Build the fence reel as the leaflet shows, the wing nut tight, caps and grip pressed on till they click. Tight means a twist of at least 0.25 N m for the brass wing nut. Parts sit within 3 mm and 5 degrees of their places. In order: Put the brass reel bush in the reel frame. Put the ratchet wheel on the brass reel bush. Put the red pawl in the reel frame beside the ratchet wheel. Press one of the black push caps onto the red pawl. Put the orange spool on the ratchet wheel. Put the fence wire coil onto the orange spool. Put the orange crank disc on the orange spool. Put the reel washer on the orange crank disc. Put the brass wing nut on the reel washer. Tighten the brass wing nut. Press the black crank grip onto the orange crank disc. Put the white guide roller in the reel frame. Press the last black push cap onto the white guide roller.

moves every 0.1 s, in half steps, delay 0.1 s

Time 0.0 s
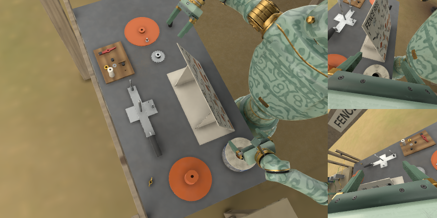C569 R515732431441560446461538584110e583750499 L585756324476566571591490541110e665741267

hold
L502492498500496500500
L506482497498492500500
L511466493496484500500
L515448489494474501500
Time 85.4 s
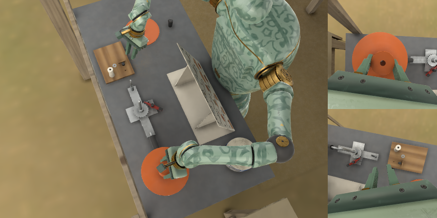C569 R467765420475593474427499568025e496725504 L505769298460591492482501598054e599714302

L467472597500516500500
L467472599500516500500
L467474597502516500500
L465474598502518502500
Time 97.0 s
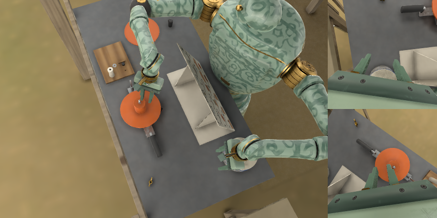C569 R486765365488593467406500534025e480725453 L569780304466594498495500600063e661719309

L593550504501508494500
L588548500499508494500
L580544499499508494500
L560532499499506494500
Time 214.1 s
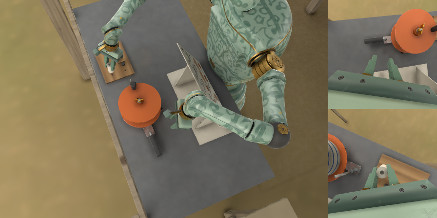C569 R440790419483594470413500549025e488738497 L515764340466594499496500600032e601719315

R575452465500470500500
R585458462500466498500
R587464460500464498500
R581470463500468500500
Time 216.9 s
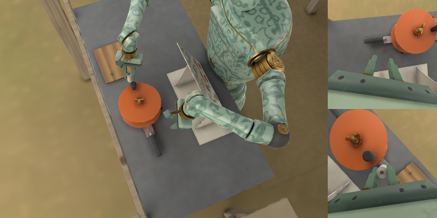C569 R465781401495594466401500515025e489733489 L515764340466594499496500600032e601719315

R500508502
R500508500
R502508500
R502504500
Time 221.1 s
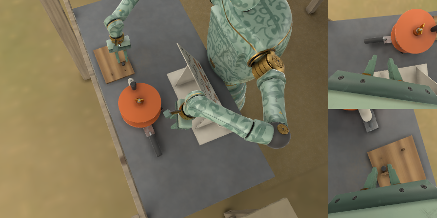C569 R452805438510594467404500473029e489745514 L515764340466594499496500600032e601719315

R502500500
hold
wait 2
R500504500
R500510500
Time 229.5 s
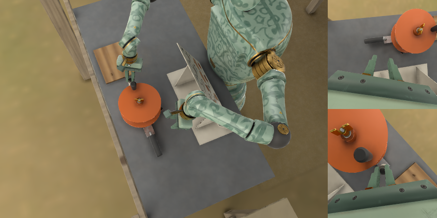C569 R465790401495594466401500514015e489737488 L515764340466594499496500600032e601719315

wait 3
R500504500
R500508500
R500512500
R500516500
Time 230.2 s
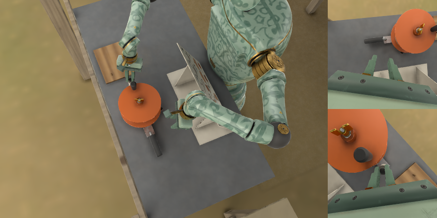C569 R465790401495594466401499514015e489737489 L515764340466594499496500600032e601719315

R500520500
R500524500
hold
hold
R500528500
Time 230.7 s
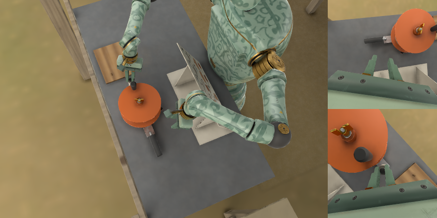C569 R465790401494594465401499514015e489738489 L516764340465594499496500600032e601719315

R500530500
R500534500
R500534500
R500532500
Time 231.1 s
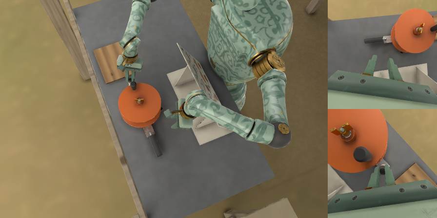C569 R465790401494593465401499514015e489738489 L516764340465594499496500600032e601719315

hold
hold
R500524500
R500514500
R500506500
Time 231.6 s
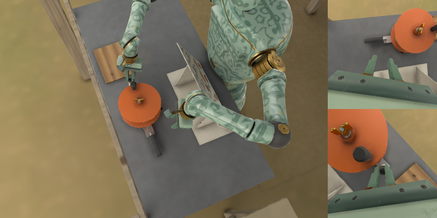C569 R465790401494594465401499514015e489738489 L515764340466594499496500600032e601719315

R500498500
R500496500
hold
hold
R500496500500500500510
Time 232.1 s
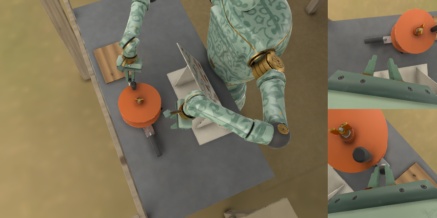C569 R465790401495594466401500514015e489738489 L515764340466594499496500600032e601719315

hold
hold
hold
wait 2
R502490502
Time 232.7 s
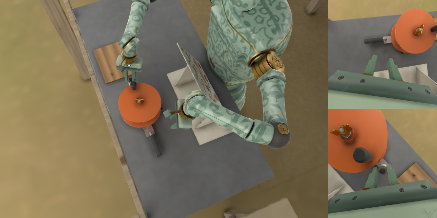C569 R465790401495594466401500514025e489737488 L515764340466594499496500600032e601719315

R502480504
R505464516
R511450529500500500515
R516440549
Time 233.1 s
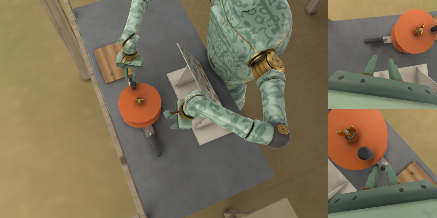C569 R466783404495594466401500514036e488733492 L515764340466594499496500600032e601719315

R522436562
R527436572
R527438578
R525442576
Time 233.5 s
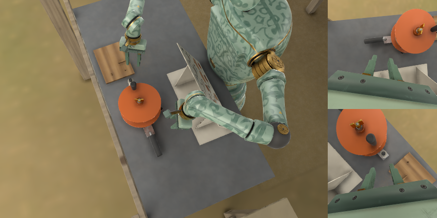C569 R470771416495594466401499514040e488728503 L515764340466594499496500600032e601719315

R522448568
R519462551
R513476535
R506488518
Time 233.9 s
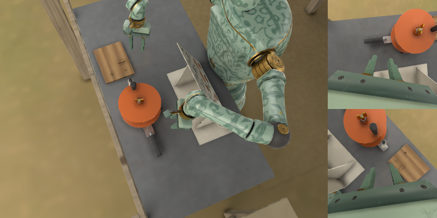C569 R475762428495594466401499514040e490723516 L515764340466594499496500600032e601719315

hold
hold
R502500500
hold
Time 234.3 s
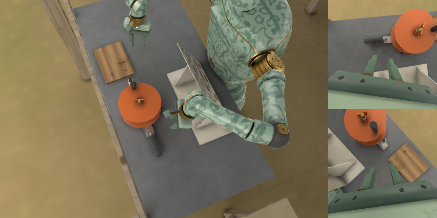C569 R475761430495594466401500514040e491722518 L515764340466594499496500600032e601719315

hold
hold
hold
hold
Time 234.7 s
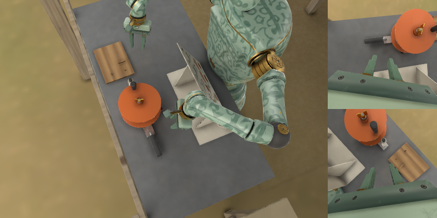C569 R475761430495594466401500514040e491722518 L515764340466594499496500600032e601719315

hold
hold
hold
hold
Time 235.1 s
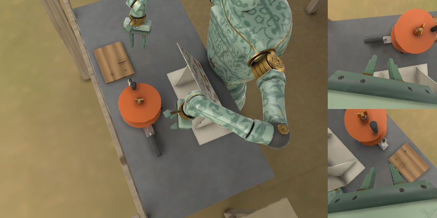C569 R475761430495594466401500514040e491722518 L515764340466594499496500600032e601719315

done
